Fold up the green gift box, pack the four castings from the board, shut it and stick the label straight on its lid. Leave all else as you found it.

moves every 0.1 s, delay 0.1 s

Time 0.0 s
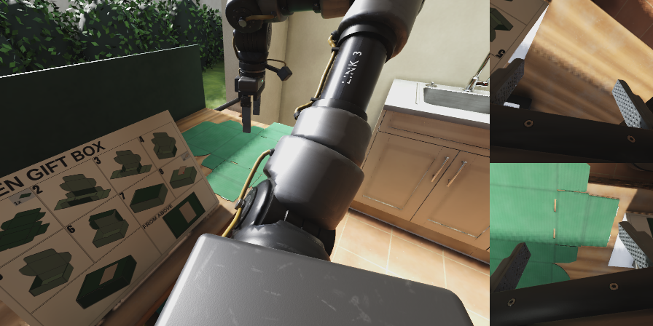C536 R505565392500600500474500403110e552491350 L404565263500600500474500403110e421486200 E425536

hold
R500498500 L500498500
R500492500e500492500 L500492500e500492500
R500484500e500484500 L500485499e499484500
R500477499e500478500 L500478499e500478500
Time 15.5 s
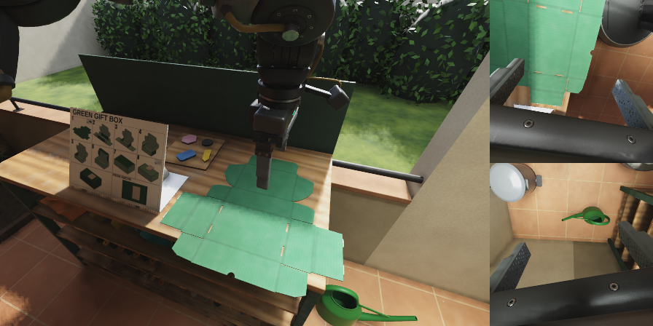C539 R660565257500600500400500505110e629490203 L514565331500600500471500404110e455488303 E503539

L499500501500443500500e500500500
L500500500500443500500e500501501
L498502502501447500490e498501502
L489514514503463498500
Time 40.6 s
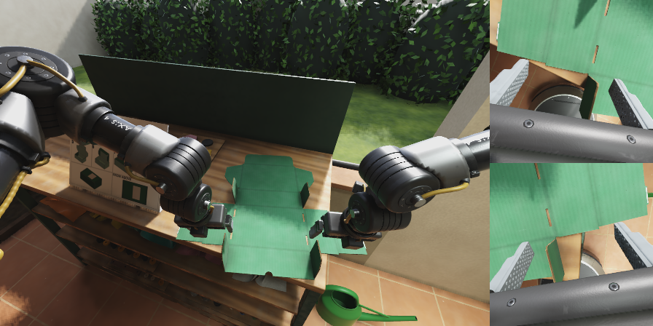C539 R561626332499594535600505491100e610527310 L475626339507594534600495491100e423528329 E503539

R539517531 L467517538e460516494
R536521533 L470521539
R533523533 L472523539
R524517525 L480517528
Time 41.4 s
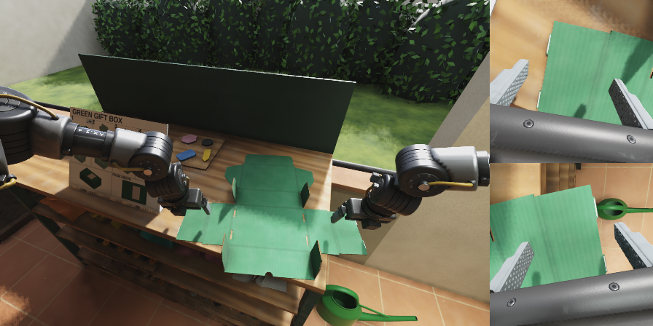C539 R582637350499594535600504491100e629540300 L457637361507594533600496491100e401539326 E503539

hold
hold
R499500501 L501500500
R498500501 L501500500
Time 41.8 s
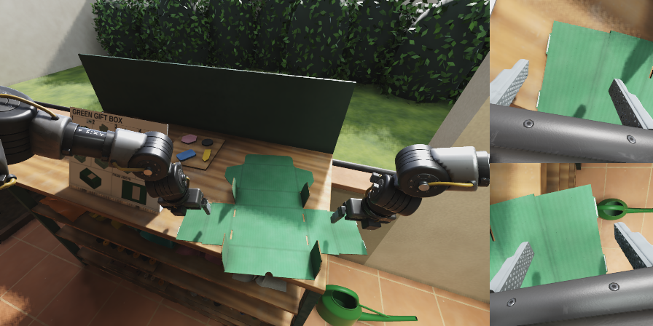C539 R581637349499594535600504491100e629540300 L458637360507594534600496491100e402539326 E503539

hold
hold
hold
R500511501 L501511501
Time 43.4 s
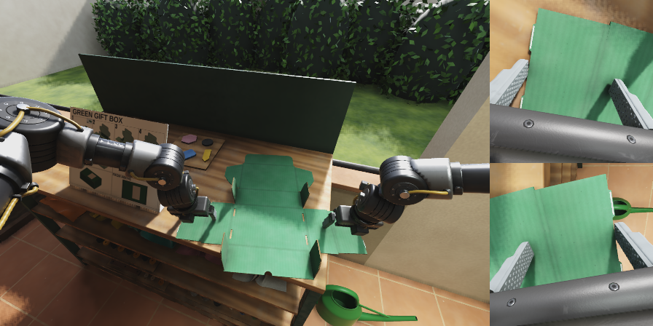C539 R578644350500594535600504491101e626548304 L461644361506594534600497492101e407545328 E503539

R491478500500500505500 L509478498499500494500
R490482500500499505500 L509482499499501495500
R494490501500499505500 L507490499500501496500
R505500501 L496501500500500497500
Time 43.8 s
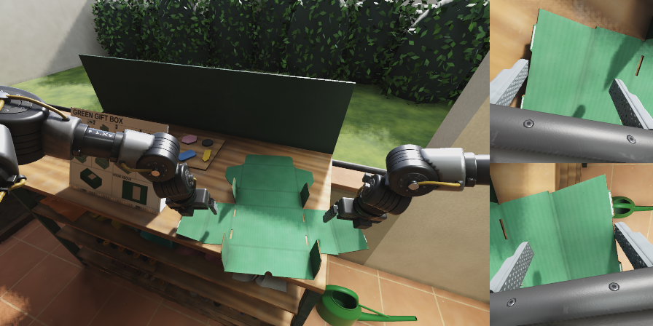C539 R576637351496594535599508491101e627544303 L463637361510594533599492491101e405540328 E503539

R514509500 L486509502
R513517499 L486517502
R506520499 L493521500
R496517499 L504516499
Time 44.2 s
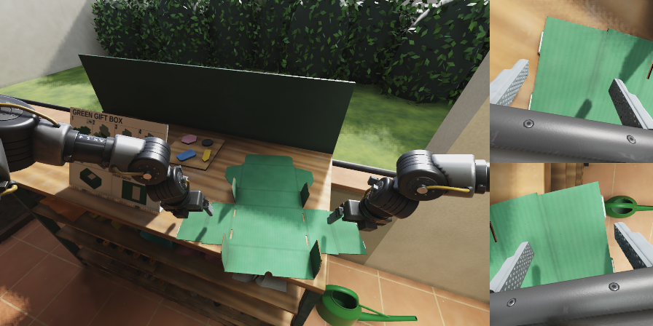C539 R580641351493594534599510492100e631546299 L459641361512593533599490492100e400543326 E503539

R489507501 L511507499500500499500
R490496501501500503500 L511496499500500496500
R493487500501500506500 L507487499500500494500
R491479500501500508500 L509479499500501492500
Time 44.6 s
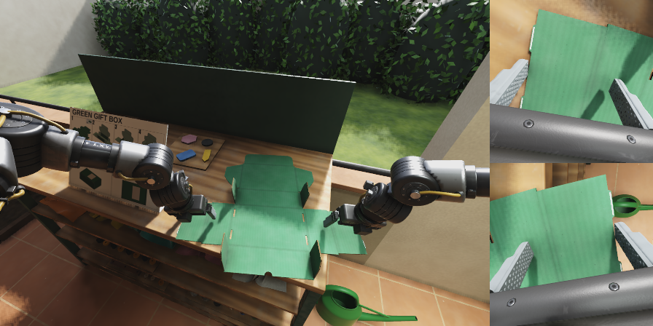C539 R578644350492593535599512491101e630549300 L461644360514593533599488492101e401546326 E503539

R487477501501500509500 L513477498499501491500
R483479501501500509500e504492495 L517479498499501491500
R479483502501499508500e500492499 L521484498499501492500
R475488502 L526488498
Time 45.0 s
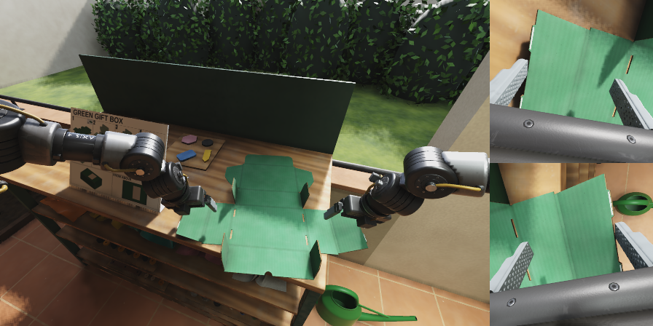C539 R574635351484592536597521491100e633546297 L465635361523592533597479491100e396543325 E503539

R480491502 L520491499e512493504
R479492502 L521491498e518492506
R481494501 L520493497e518494506
R487496501 L513497498
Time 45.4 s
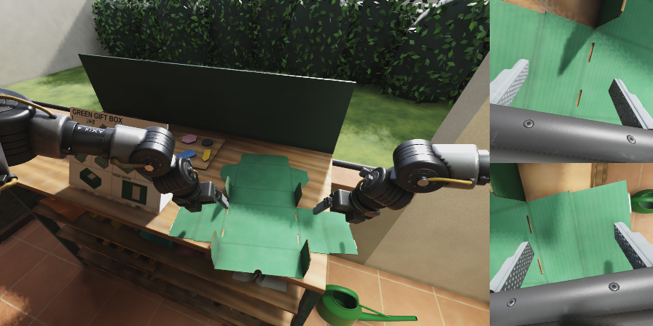C539 R565631352481591536597524492100e629543300 L474631360525591532597476491100e401540326 E503539

hold
hold
hold
hold
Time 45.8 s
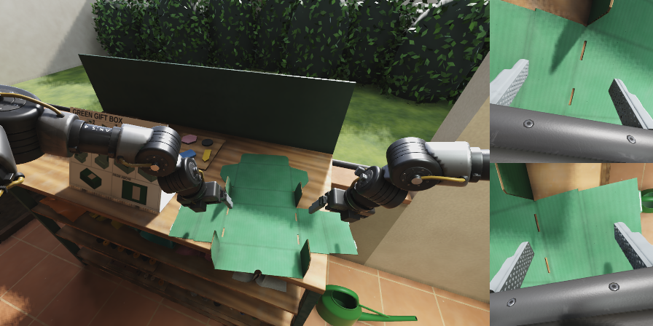C539 R563631352480591536597524492100e627543302 L476631359526591532597476491100e404540327 E503539

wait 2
R501500499 L499499500
L499499499
R501500499
hold
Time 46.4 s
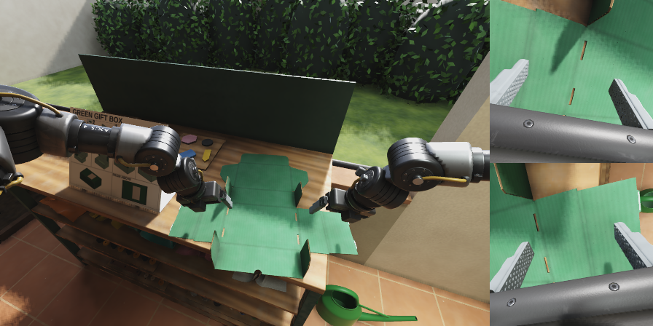C539 R563631352480591536597524492100e628543301 L476631359526591532597476491100e404540327 E503539

hold
hold
R485502510499501497460 L510503516501501505460
R471503519499501494460 L519506532501501509460
R464505526499501493460 L521508543501501509460
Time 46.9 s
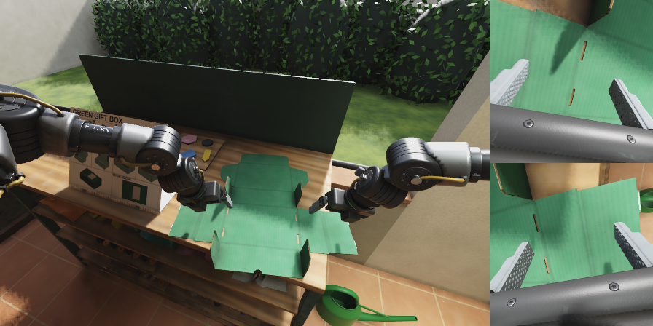C539 R562631353482591536597523491100e625542304 L477631362524592532597478491100e407540328 E503539

R466505528499501493460 L515508546500501506460
R473504532500501495460 L509506547500501503464
R483503536501501497473e464502517 L506504543
R496505540e475504511 L503502527
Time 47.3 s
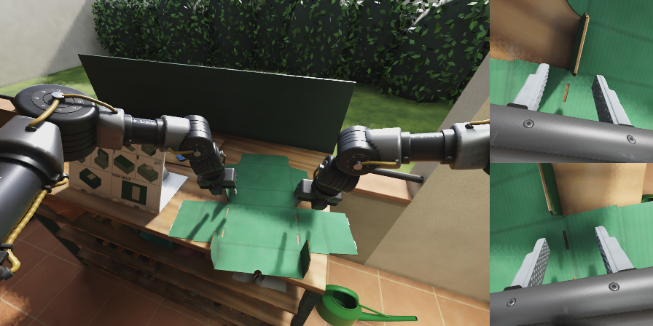C539 R548633365491593535599514490050e605542316 L484634379516594532599487489047e424542331 E503539

R503505541 L502500512
R504503527500500500500
R501500510
hold
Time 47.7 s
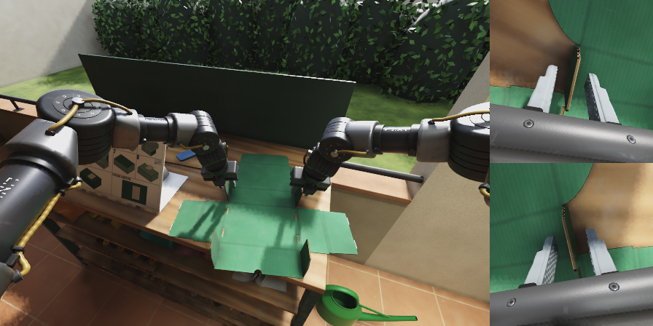C539 R547635379492593535599513489036e596544320 L485635387515593532599488489035e428544332 E503539

R500499499501500500464 L500499499501500500464
hold
hold
hold
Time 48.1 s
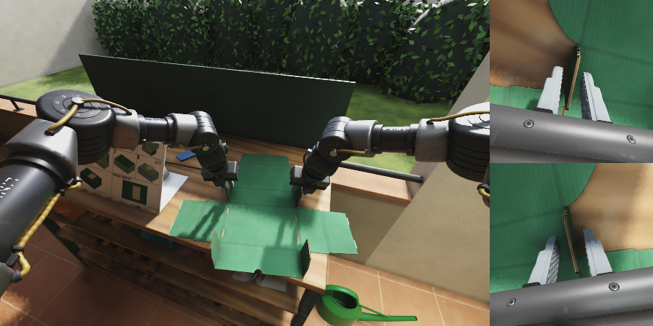C539 R547635380492593535599513489023e596544320 L485634387515593533599488489015e428544332 E503539

hold
hold
L499500499500499500500
R499500499500498500500 L497500494500498500500
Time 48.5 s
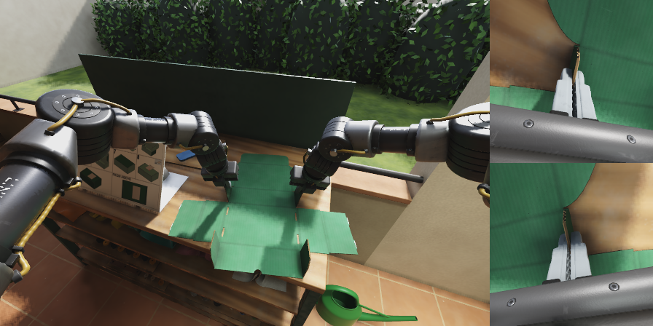C539 R548635380492593535599513489002e596544320 L485634387515593533599488489002e428544332 E503539

R497500498500496500500 L495500489500496500500e495494499
R495500497500494499500 L494500484500494501500e495495499
R494500497500493499500 L493500482500493501500e494496499
R494500497500493500500 L493500482500493500500
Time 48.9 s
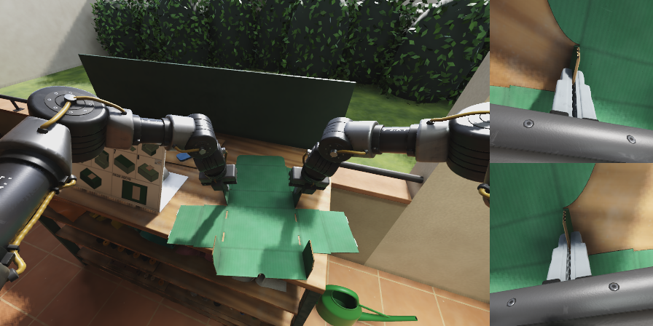C539 R546635379490593535599512496002e596544320 L483634382513593534599488496002e426543332 E503539

R495500497500494500500 L494500484500494500500
R497500497500496500500 L496500489499496500500
R498500498500498500528 L498500493499498500528
R499500499500499500500
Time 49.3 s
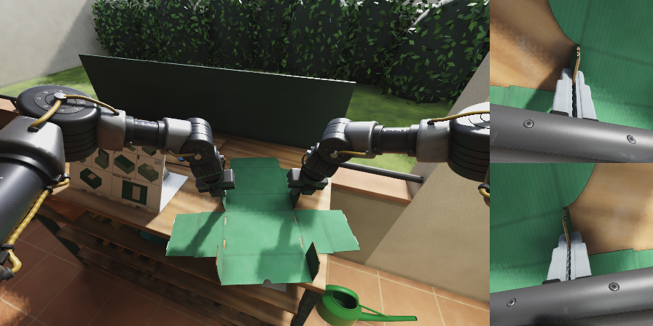C539 R544635378487593534599512503002e596544320 L481635376511593535599487503002e423542332 E503539

hold
L500500499500500501500
hold
R500499500 L500500500
